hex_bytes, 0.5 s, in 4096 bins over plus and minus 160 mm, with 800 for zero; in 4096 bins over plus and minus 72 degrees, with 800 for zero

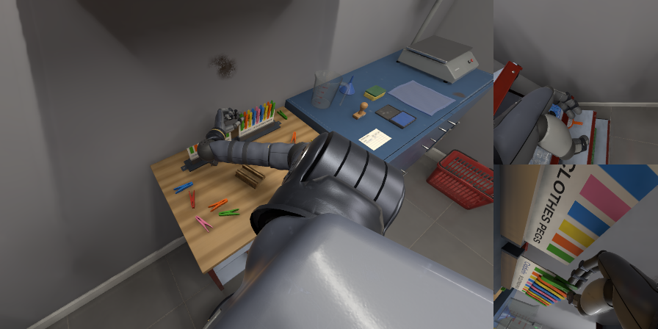R -26 525 652, 82 7 56, -56 -4 83, 8, tips 14 36 123, 23 60 125, 6 60 124, -10 43 56, -22 42 51. L -610 453 -108, 0 100 0, 93 0 -35, 36, tips 15 -21 124, 24 -72 125, 6 -73 125, -10 -40 66, -21 -39 60. Base. Head -58 52. Camera 664, 0 79 62, 100 0 0

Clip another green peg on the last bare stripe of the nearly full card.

8467ED801800800800FF07F676384581284C8228068388188008008008008008008008008008008008009F5800800800800800800800800800800800800800800800800800800800800
